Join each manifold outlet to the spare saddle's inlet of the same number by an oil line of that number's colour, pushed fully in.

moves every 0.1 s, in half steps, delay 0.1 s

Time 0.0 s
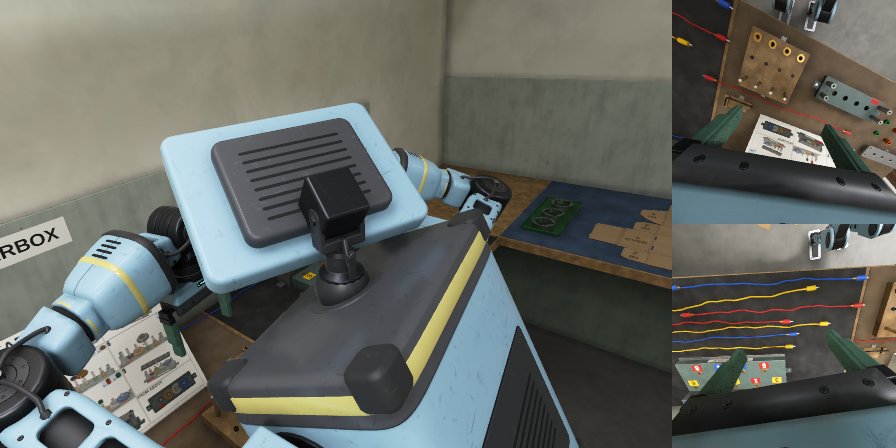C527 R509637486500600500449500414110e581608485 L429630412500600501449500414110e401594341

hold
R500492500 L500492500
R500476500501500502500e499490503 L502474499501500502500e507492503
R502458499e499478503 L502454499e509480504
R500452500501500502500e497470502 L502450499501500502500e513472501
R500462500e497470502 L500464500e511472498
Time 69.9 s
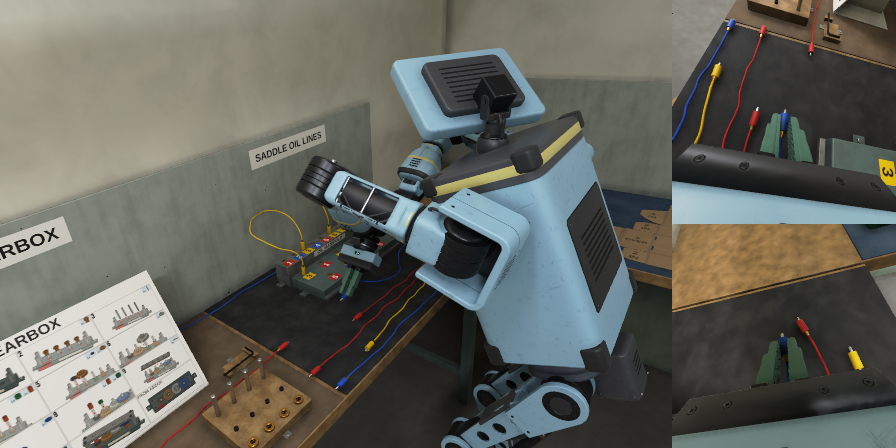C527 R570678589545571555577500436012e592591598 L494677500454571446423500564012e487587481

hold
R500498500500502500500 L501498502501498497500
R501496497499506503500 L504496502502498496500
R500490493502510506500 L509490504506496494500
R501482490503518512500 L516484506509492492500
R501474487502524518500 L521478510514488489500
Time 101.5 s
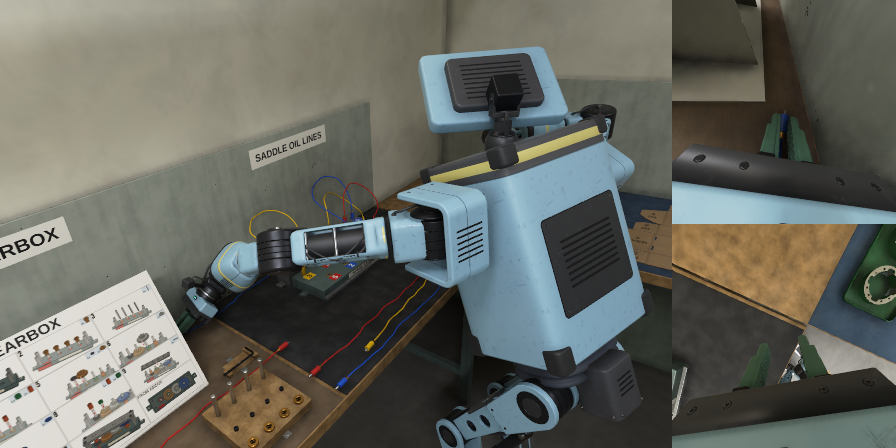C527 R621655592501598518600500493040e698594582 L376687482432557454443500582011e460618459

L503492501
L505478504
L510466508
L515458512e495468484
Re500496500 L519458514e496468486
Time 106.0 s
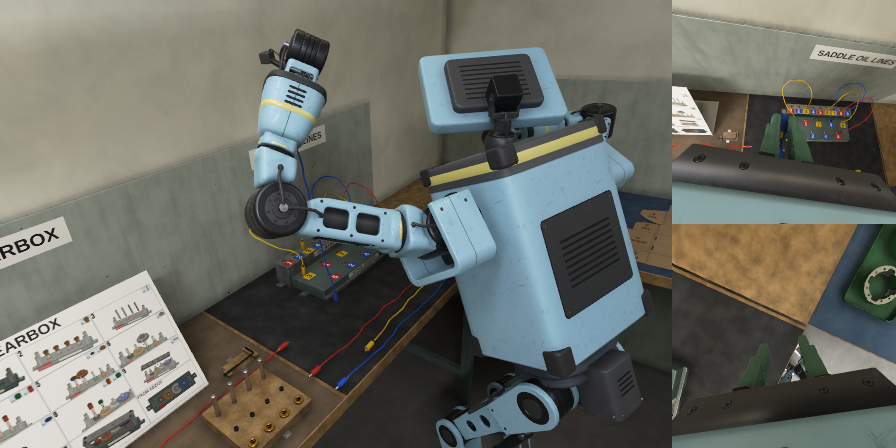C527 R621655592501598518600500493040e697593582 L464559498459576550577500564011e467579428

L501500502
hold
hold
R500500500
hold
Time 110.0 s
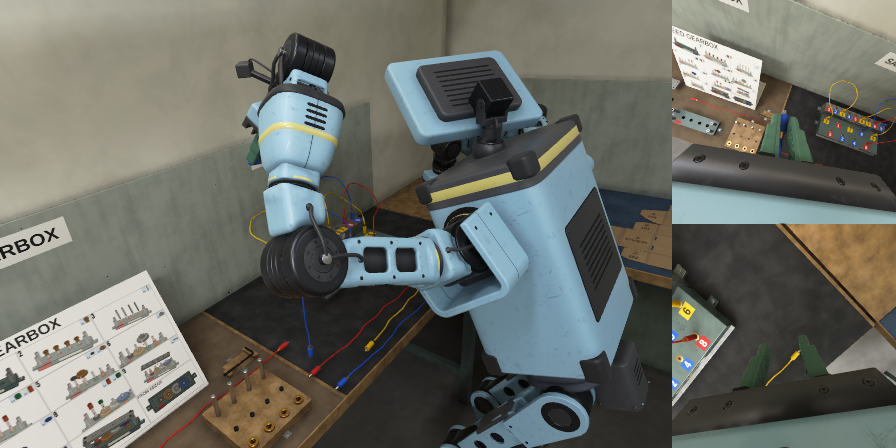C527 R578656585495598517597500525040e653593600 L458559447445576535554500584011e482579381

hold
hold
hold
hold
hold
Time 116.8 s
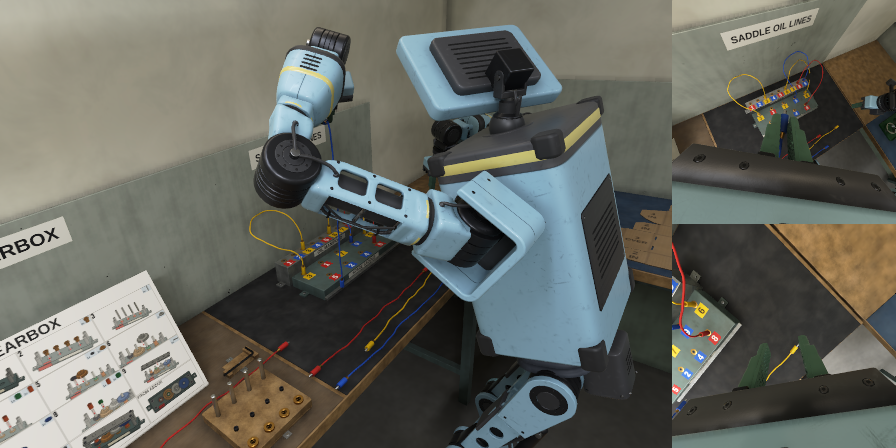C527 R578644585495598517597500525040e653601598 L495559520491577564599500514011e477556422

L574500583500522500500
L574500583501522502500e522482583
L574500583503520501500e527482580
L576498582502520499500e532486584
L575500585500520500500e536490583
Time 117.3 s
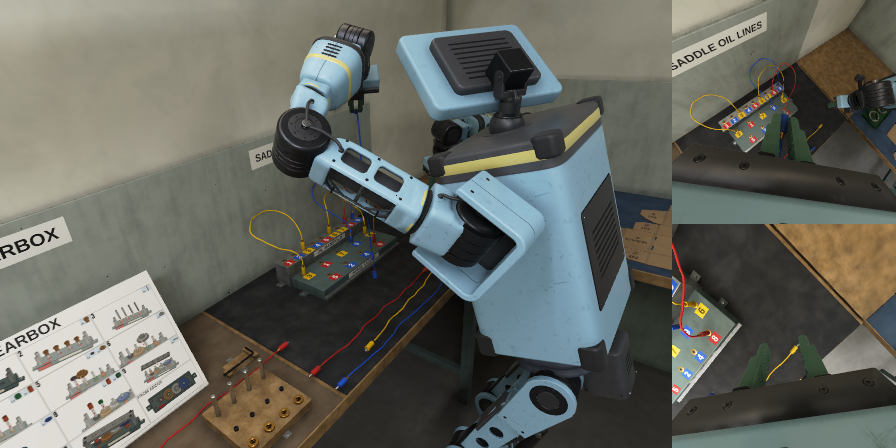C527 R578644585496598517597500525040e653601598 L515559543503577564600501494011e483552445

L575500585500520500500e543492586
L574498583502520499500e547494581
L574500583502520499500
L576500582501520502500
L575502578501518502500
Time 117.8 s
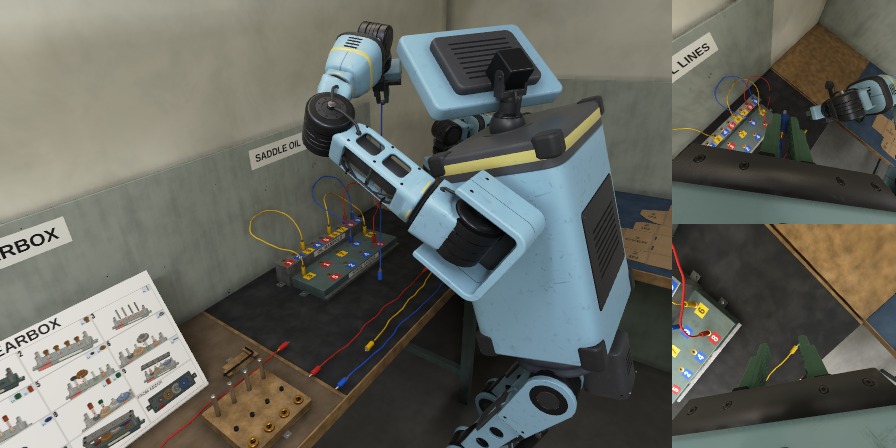C527 R578644585496598517597500525040e653601598 L536559565515577562597501475011e497551469

L572524549500512500500
L563552514496502500500e516528537
L499500498500500500500e499502498
hold
hold
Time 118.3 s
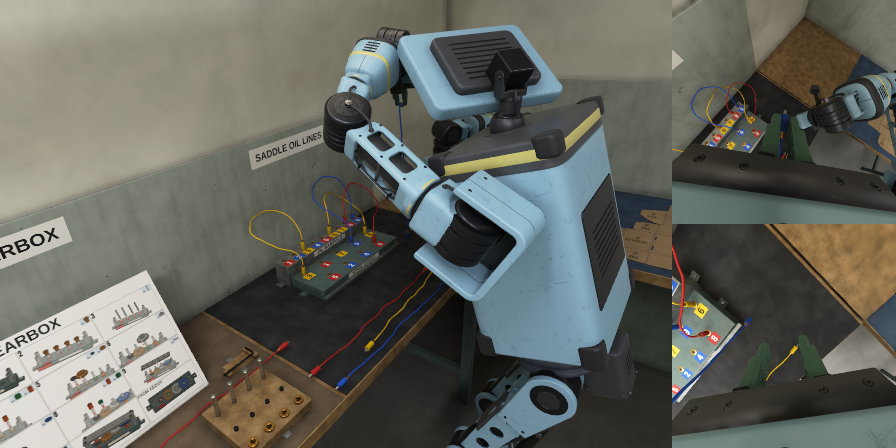C527 R578644585495598517597500525040e653601598 L544561571518577561596501471011e502552475

hold
hold
L500498500
hold
hold
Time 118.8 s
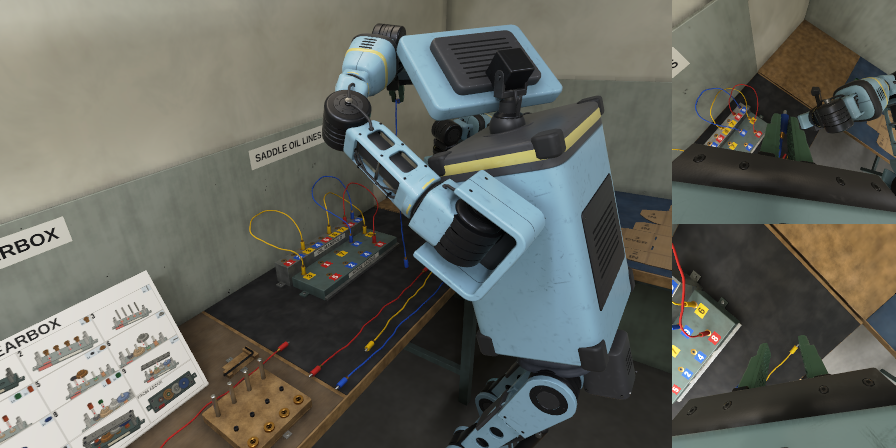C527 R578644585495598517597500525040e653601598 L544561571518577561596501471011e502552475

hold
L500500500
hold
hold
hold
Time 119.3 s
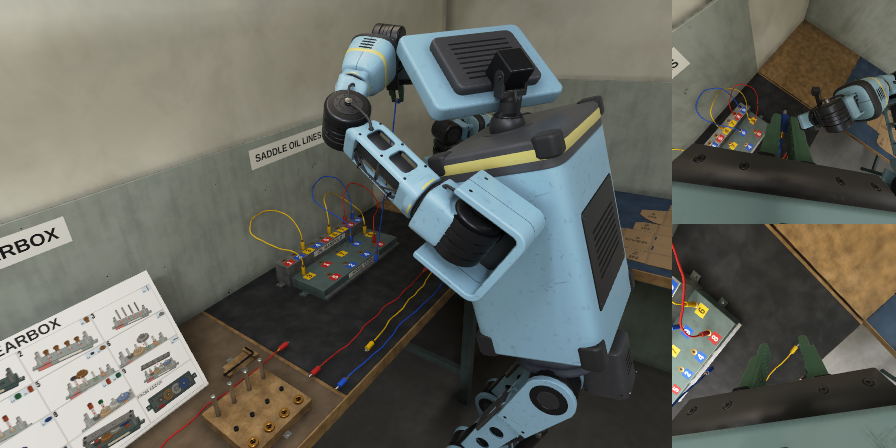C527 R578644585495598517597500525040e653601598 L544561571518577561596501471011e502552475

hold
hold
hold
hold
hold
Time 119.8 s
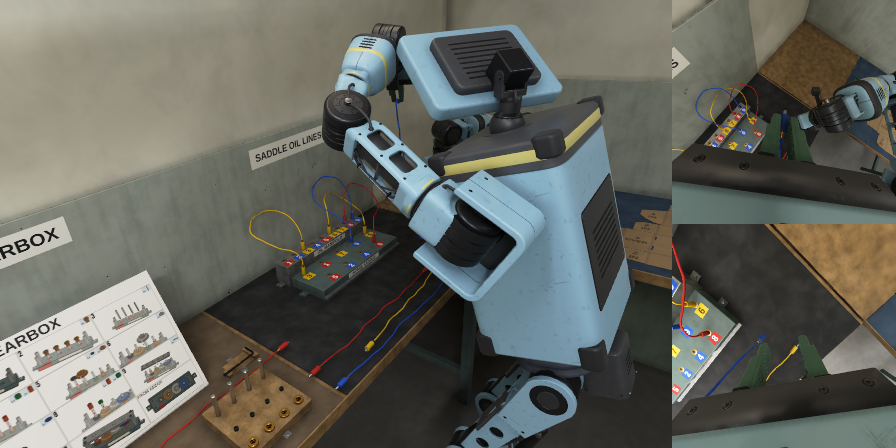C527 R578644585495598517597500525040e653601598 L544561571518577561596501471011e502552475

hold
hold
hold
hold
hold
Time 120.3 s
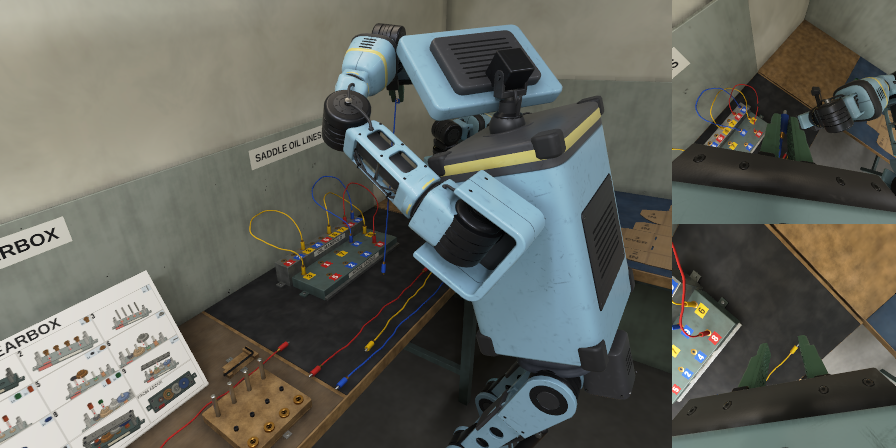C527 R578644585495598517597500525040e653601598 L544561571518577561596501471011e502552475

hold
hold
hold
hold
hold
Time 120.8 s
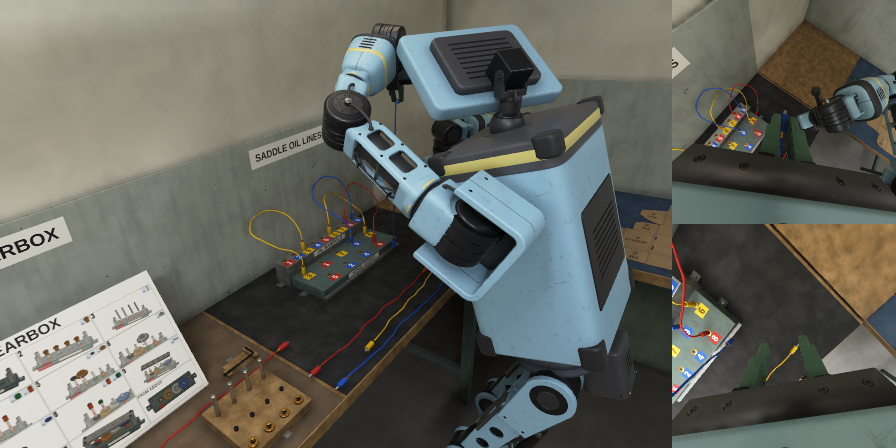C527 R578644585495598517597500525040e653601598 L544561571518577561596501471011e502552475

hold
hold
hold
hold
hold
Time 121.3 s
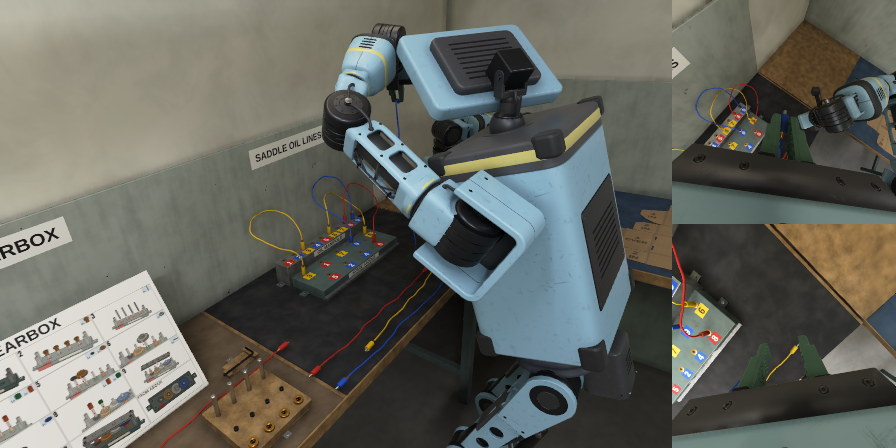C527 R578644585495598517597500525040e653601598 L544561571518577561596501471011e502552475

hold
hold
hold
hold
hold
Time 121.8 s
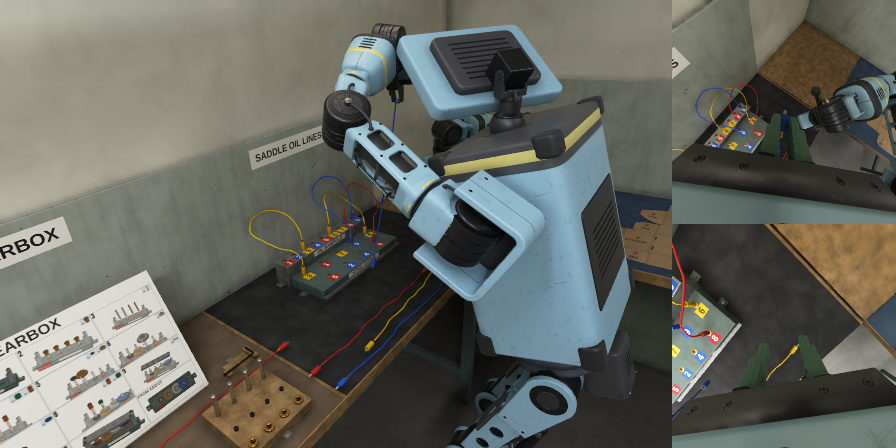C527 R578644585495598517597500525040e653601598 L544561571518577561596501471011e502552475

hold
hold
hold
hold
hold
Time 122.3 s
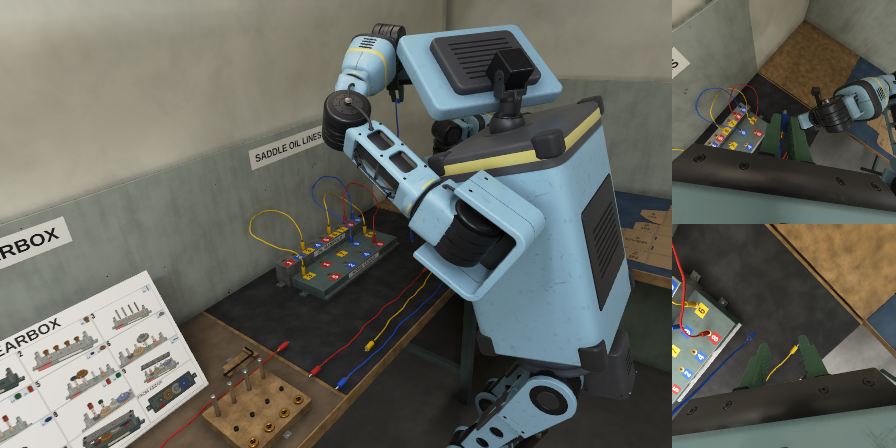C527 R578644585495598517597500525040e653601598 L544561571518577561596501471011e502552475

hold
hold
hold
hold
hold
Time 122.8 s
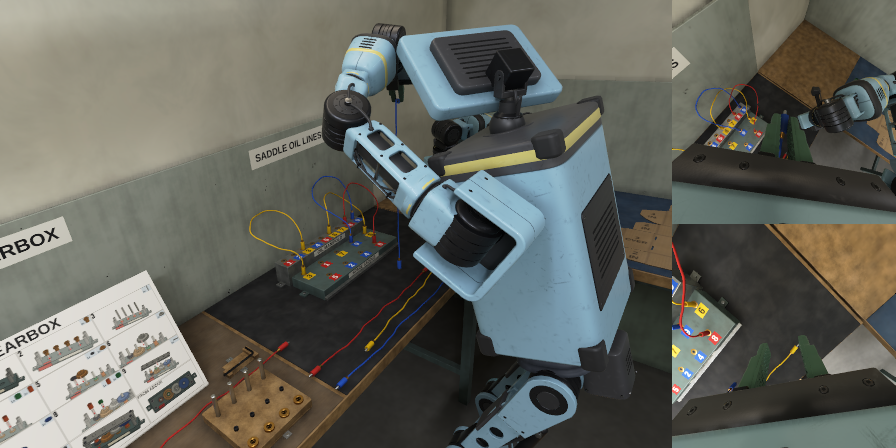C527 R578644585495598517597500525040e653601598 L544561571518577561596501471011e502552475

hold
hold
hold
hold
hold
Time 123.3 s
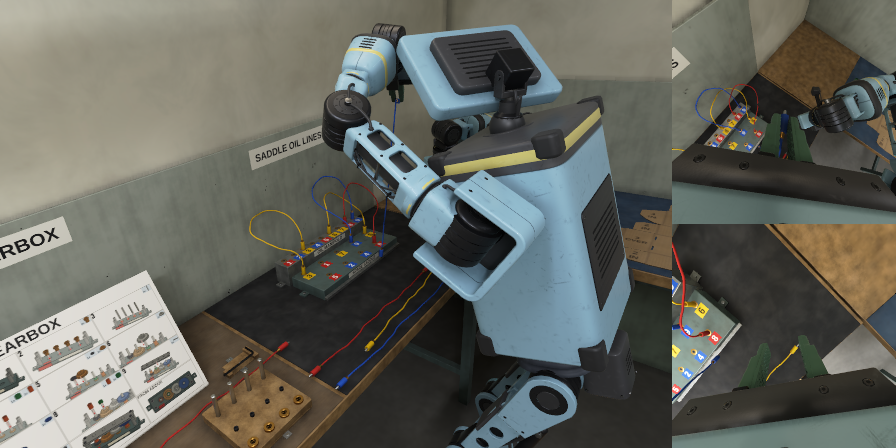C527 R578644585495598517597500525040e653601598 L544561571518577561596501471011e502552475

hold
hold
hold
hold
hold
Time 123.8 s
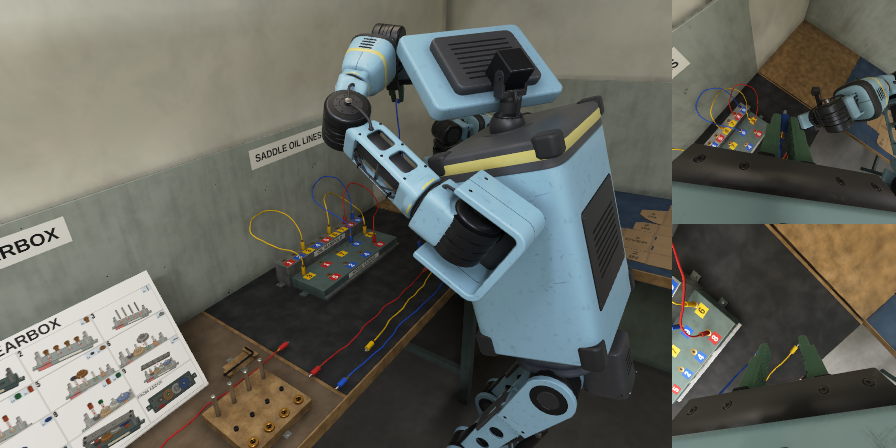C527 R578644585495598517597500525040e653601598 L544561571518577561596501471011e502552475

hold
hold
hold
hold
hold
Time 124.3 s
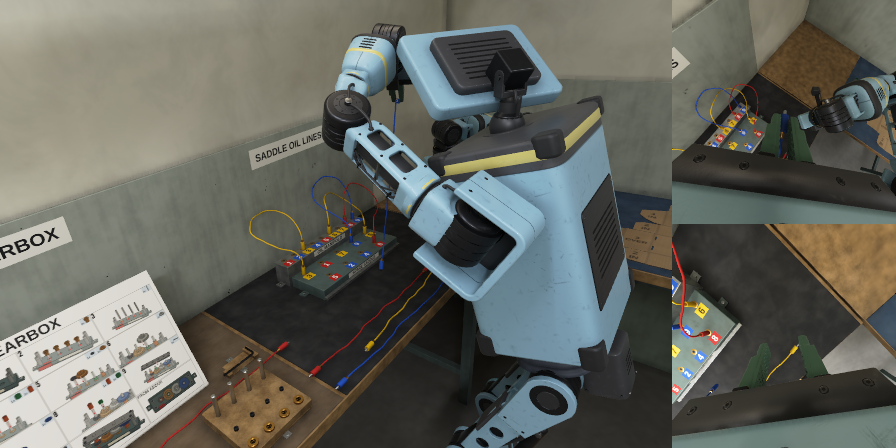C527 R578644585495598517597500525040e653601598 L544561571518577561596501471011e502552475

hold
hold
hold
hold
hold
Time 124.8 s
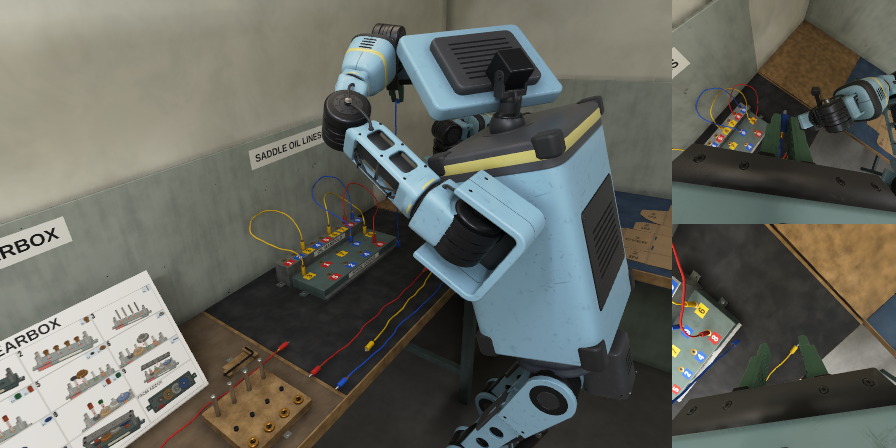C527 R578644585495598517597500525040e653601598 L544561571518577561596501471011e502552475

hold
hold
hold
hold
hold
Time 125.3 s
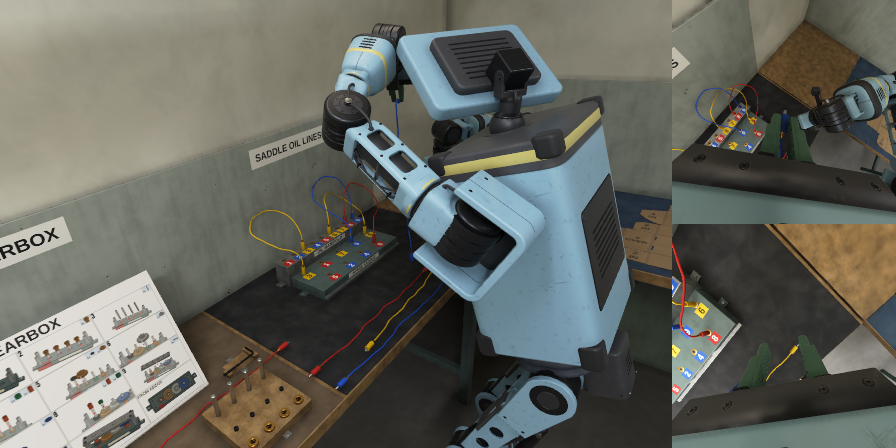C527 R578644585495598517597500525040e653601598 L544561571518577561596501471011e502552475

hold
hold
hold
hold
hold
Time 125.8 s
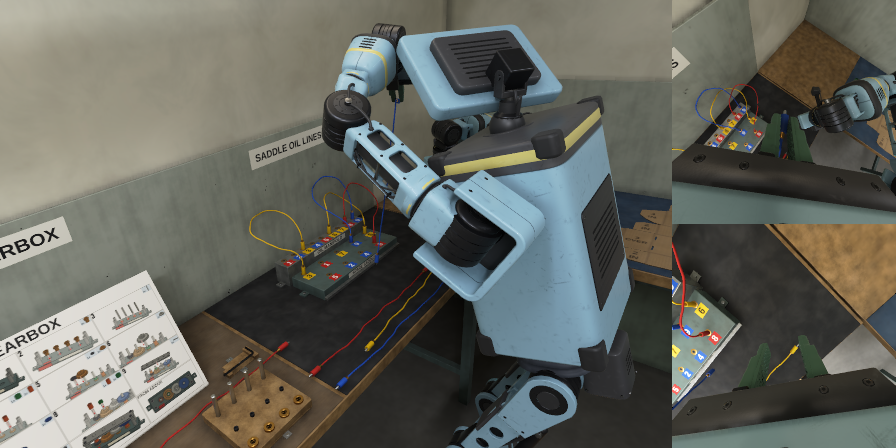C527 R578644585495598517597500525040e653601598 L544561571518577561596501471011e502552475

hold
hold
hold
hold
hold
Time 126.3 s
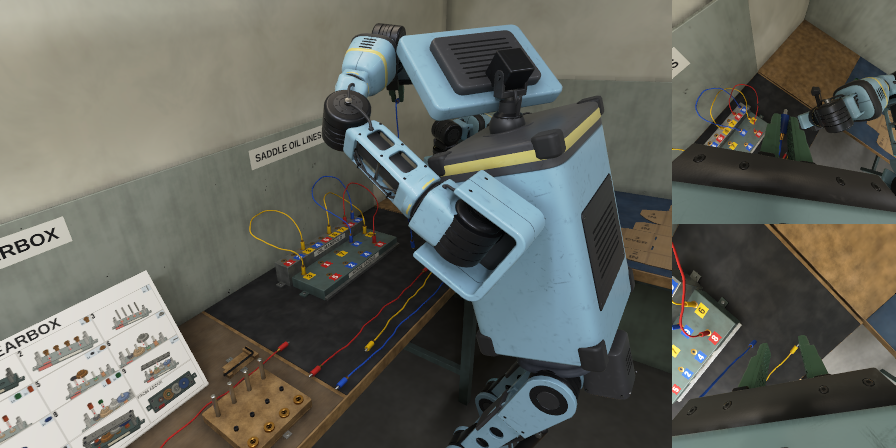C527 R578644585495598517597500525040e653601598 L544561571518577561596501471011e502552475

hold
hold
hold
hold
hold
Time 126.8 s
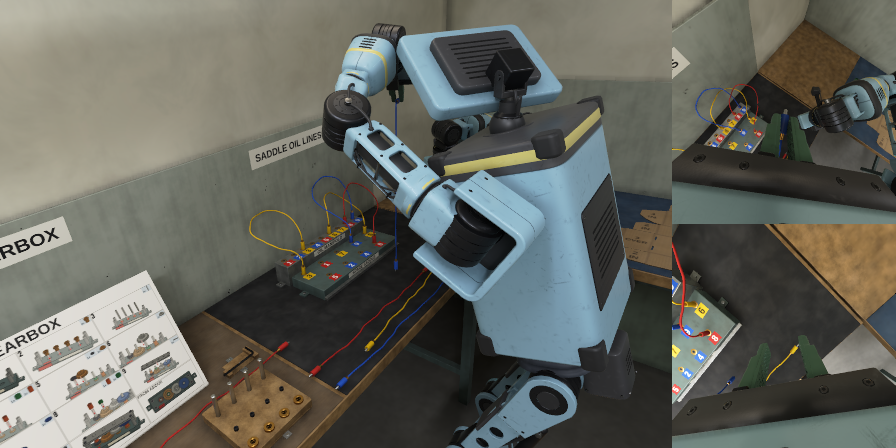C527 R578644585495598517597500525040e653601598 L544561571518577561596501471011e502552475

hold
hold
hold
hold
hold
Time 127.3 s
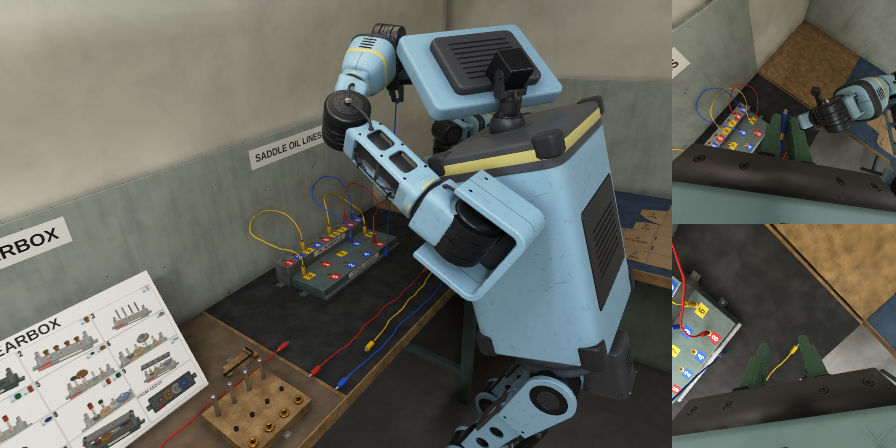C527 R578644585495598517597500525040e653601598 L544561571518577561596501471011e502552475

hold
hold
hold
hold
hold
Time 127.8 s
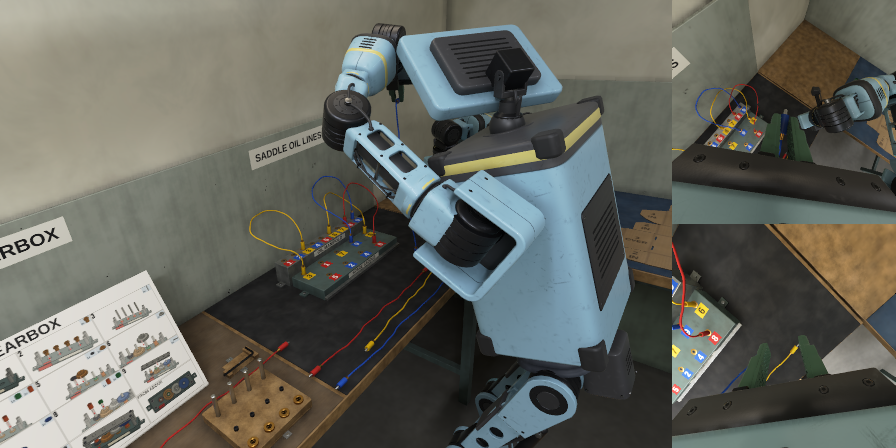C527 R578644585495598517597500525040e653601598 L544561571518577561596501471011e502552475

hold
hold
hold
hold
hold
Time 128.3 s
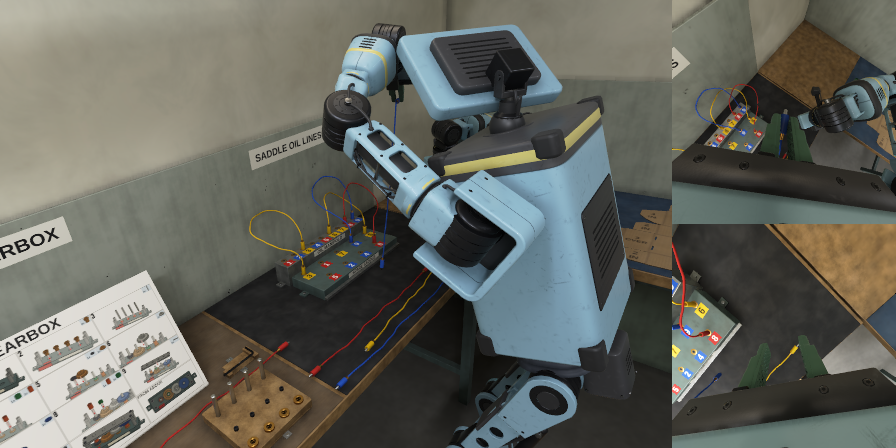C527 R578644585495598517597500525040e653601598 L544561571518577561596501471011e502552475

hold
hold
hold
hold
hold
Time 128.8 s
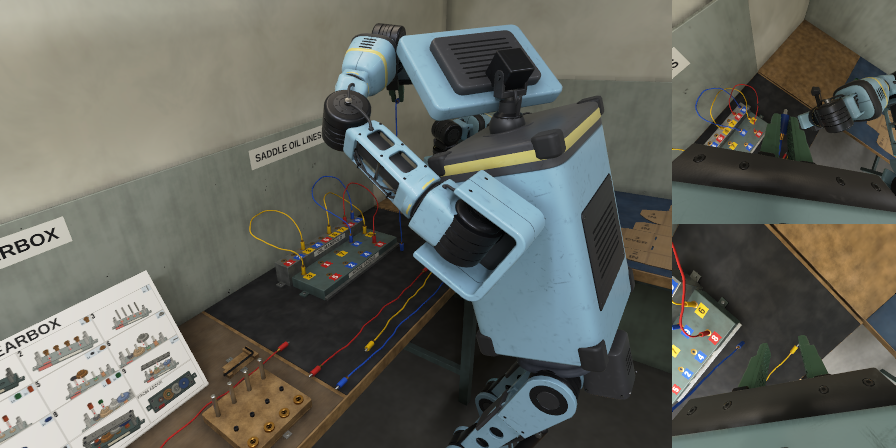C527 R578644585495598517597500525040e653601598 L544561571518577561596501471011e502552475

hold
hold
hold
hold
hold
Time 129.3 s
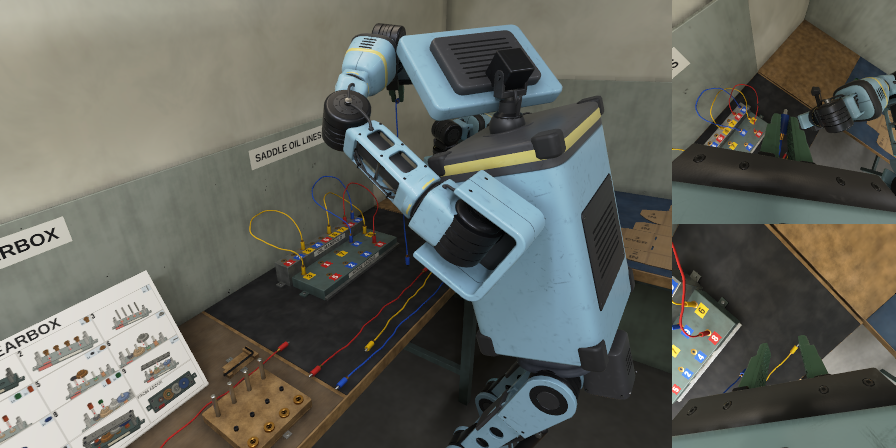C527 R578644585495598517597500525040e653601598 L544561571518577561596501471011e502552475

hold
hold
hold
hold
hold
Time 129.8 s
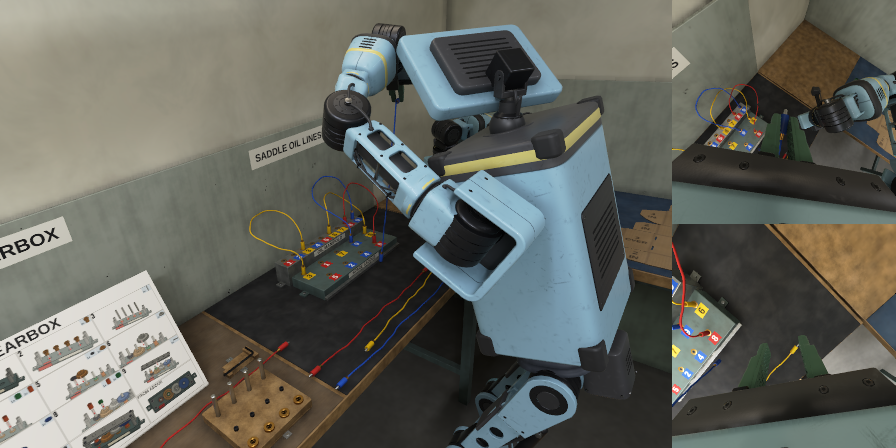C527 R578644585495598517597500525040e653601598 L544561571518577561596501471011e502552475

hold
hold
hold
hold
hold
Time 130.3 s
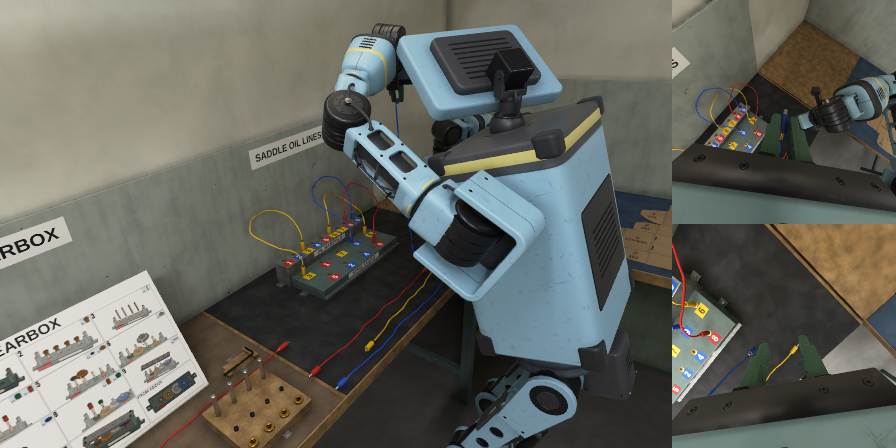C527 R578644585495598517597500525040e653601598 L544561571518577561596501471011e502552475

hold
hold
hold
hold
hold
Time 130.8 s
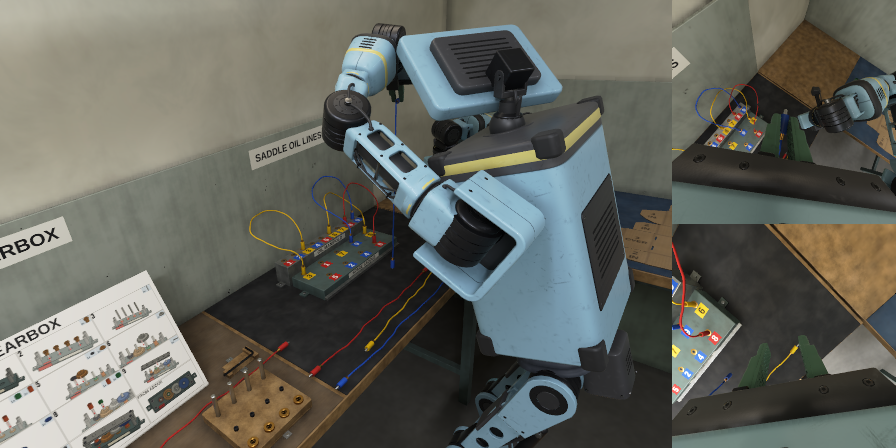C527 R578644585495598517597500525040e653601598 L544561571518577561596501471011e502552475

hold
hold
hold
hold
hold
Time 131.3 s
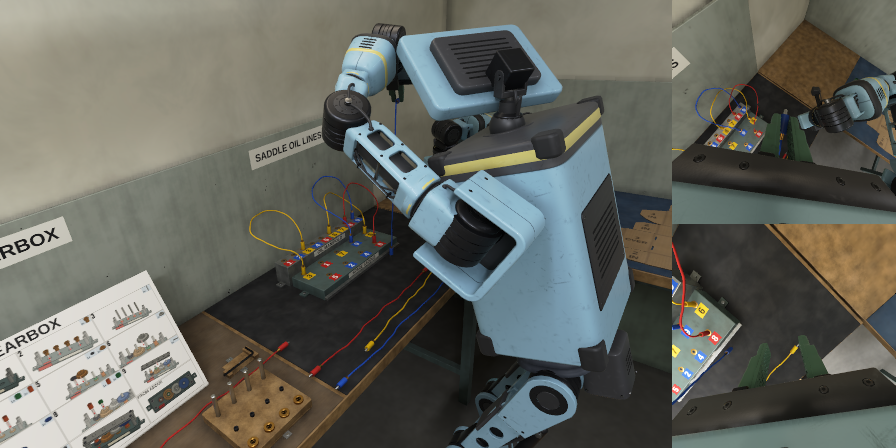C527 R578644585495598517597500525040e653601598 L544561571518577561596501471011e502552475

hold
hold
hold
hold
hold
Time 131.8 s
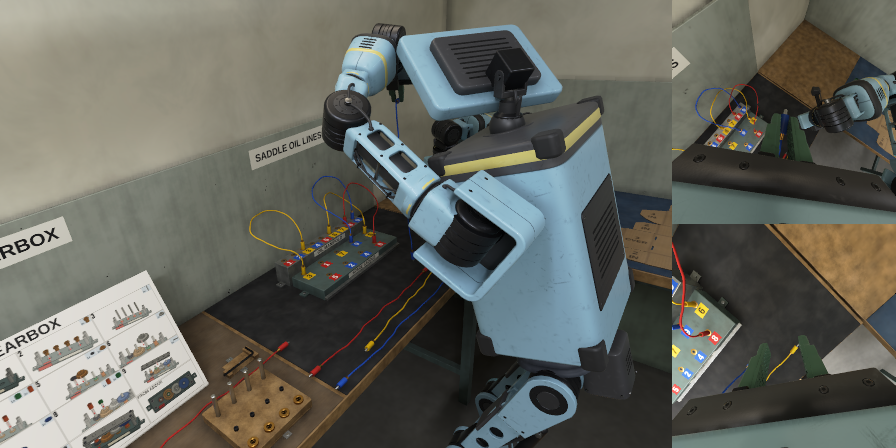C527 R578644585495598517597500525040e653601598 L544561571518577561596501471011e502552475

hold
hold
hold
hold
hold
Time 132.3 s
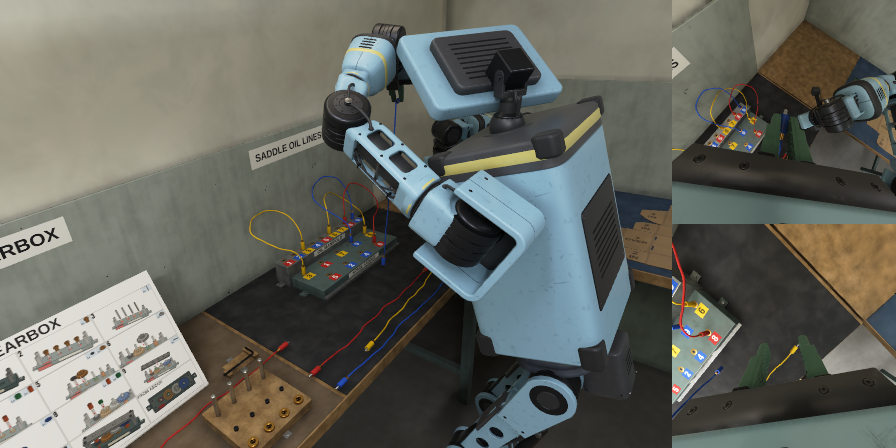C527 R578644585495598517597500525040e653601598 L544561571518577561596501471011e502552475

hold
hold
hold
hold
hold
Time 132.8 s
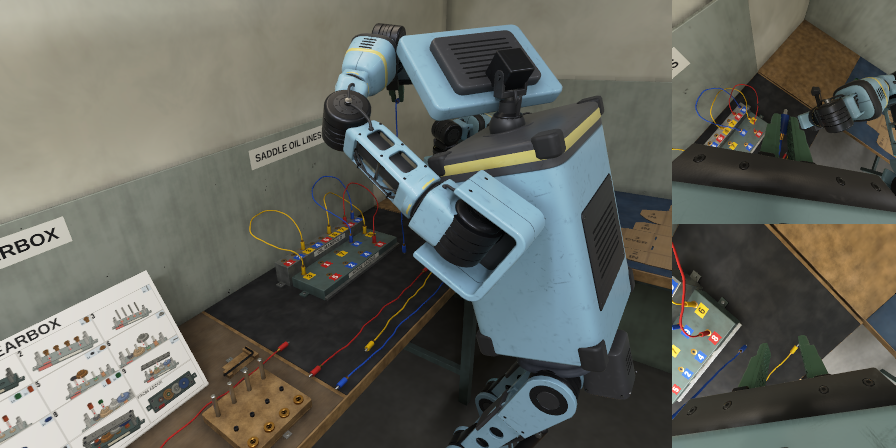C527 R578644585495598517597500525040e653601598 L544561571518577561596501471011e502552475

hold
hold
hold
hold
hold
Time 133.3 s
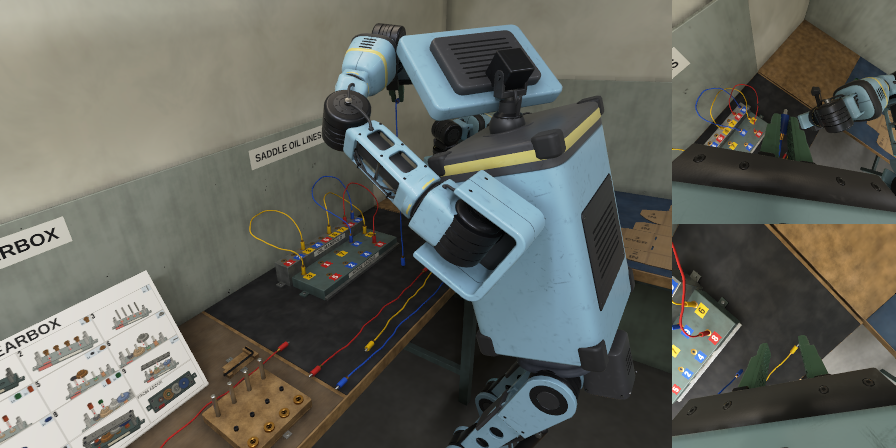C527 R578644585495598517597500525040e653601598 L544561571518577561596501471011e502552475

hold
hold
hold
hold
hold
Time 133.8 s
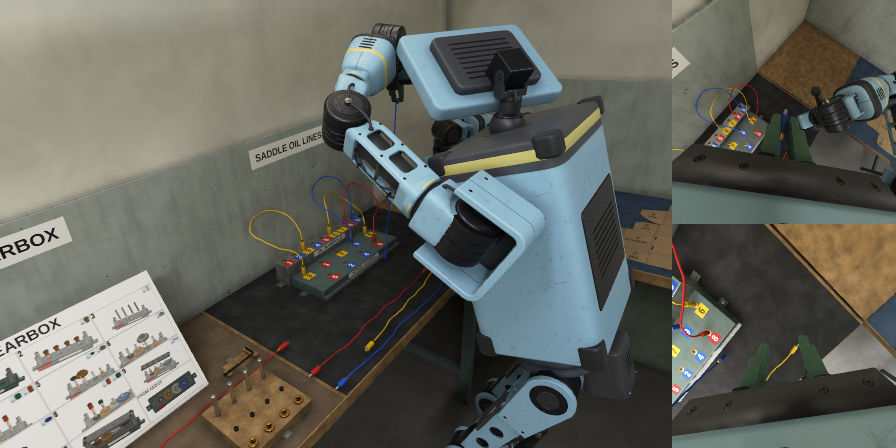C527 R578644585495598517597500525040e653601598 L544561571518577561596501471011e502552475

hold
hold
hold
hold
hold
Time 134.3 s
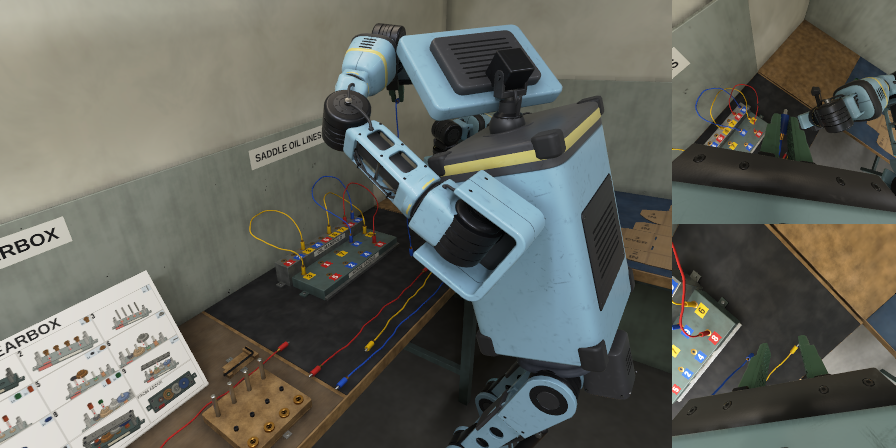C527 R578644585495598517597500525040e653601598 L544561571518577561596501471011e502552475

hold
hold
hold
hold
hold
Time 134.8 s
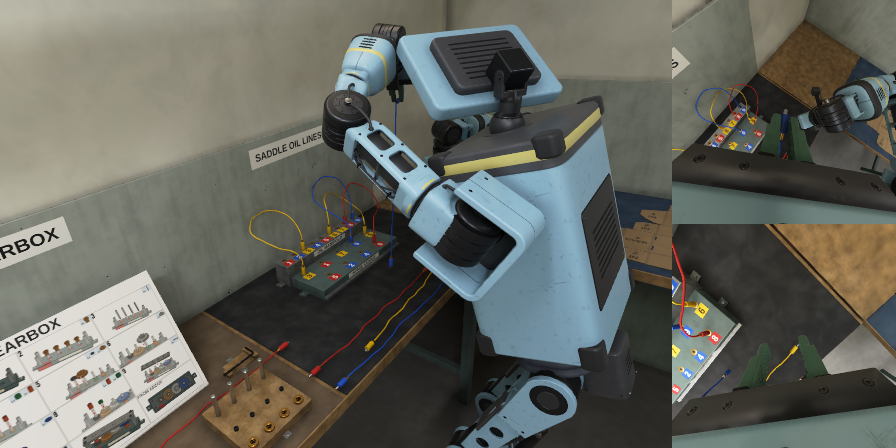C527 R578644585495598517597500525040e653601598 L544561571518577561596501471011e502552475

hold
hold
hold
hold
hold
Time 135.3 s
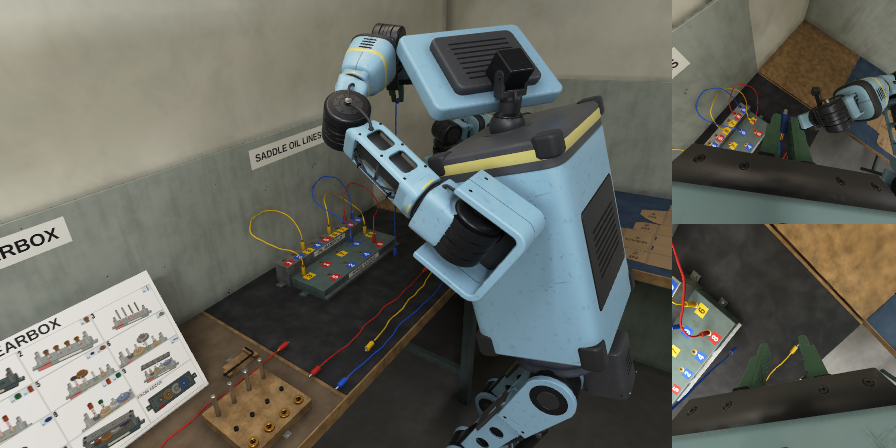C527 R578644585495598517597500525040e653601598 L544561571518577561596501471011e502552475

hold
hold
hold
hold
L497510495500498500500
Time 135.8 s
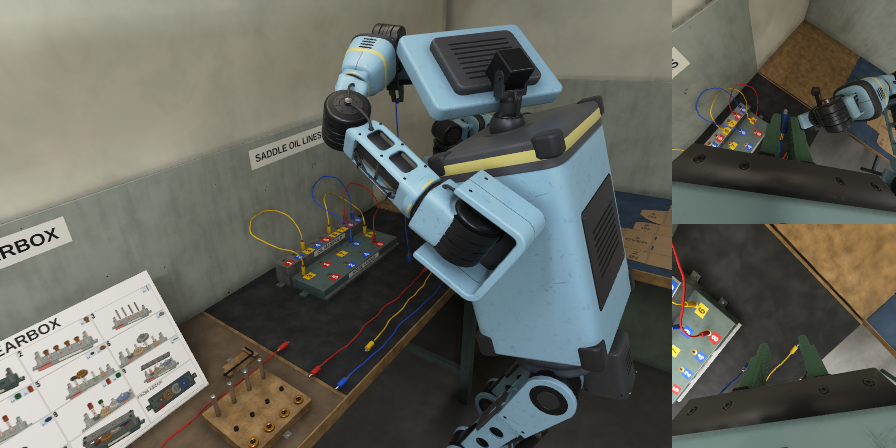C527 R578644585495598517597500525040e653601598 L544561571518577561596501471011e502552475

L492524488497494499500
L484546479494490502500
L478566469491484501500
L472582456491476501500e460512466
L470584446488470500500e463504460
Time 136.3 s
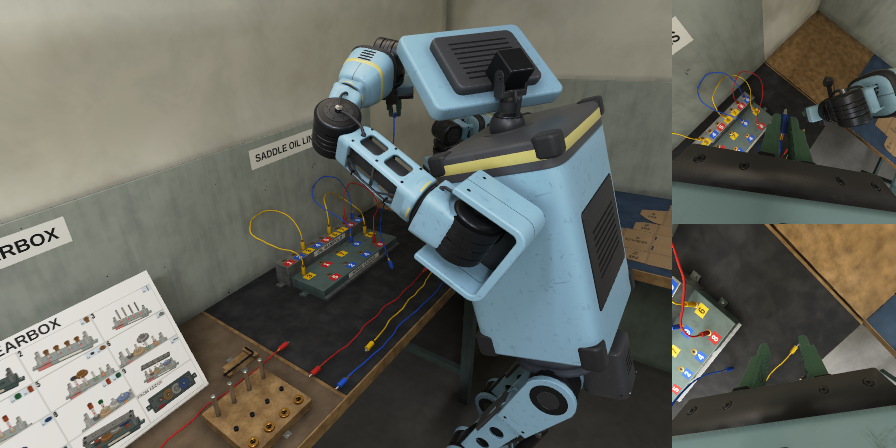C527 R578644585495598517597500525040e653601598 L539575565510580559599500483011e495556470

L473572439490466499500
L474560441493464500500
L477548441494462499500
L477544441494462499500
L478542438494462499500e491484468
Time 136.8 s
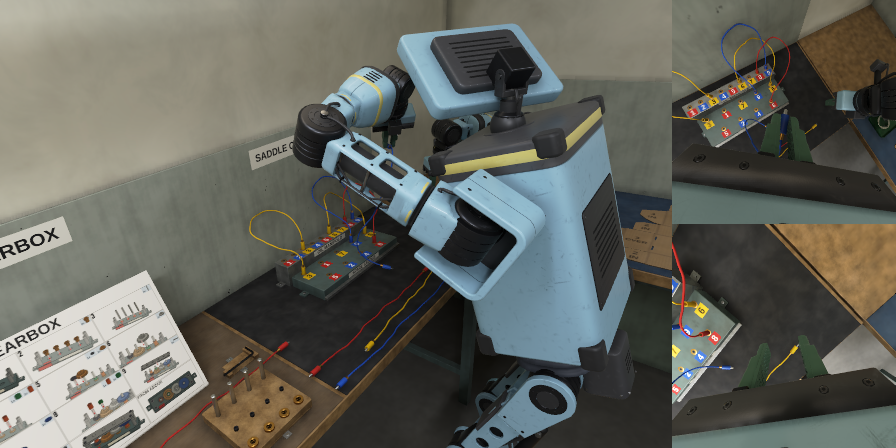C527 R578644585495598517597500525040e653600598 L533590550494583555599499513011e489555461

L478542438494462499500
L476542440494462499500
L474540441494462499500
L472542437494462499500
L469544437494460499500
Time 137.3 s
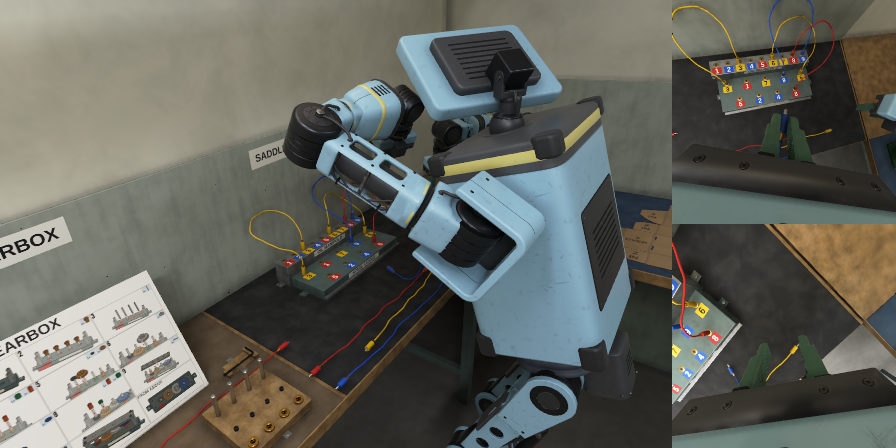C527 R578644585495598517597500525040e653601598 L525602532475586545587499550011e485553452

L466544436496460498500
L464544435496462498500e488500470
L460544433497462499500
L458544434499462498500
L455548434498462497500
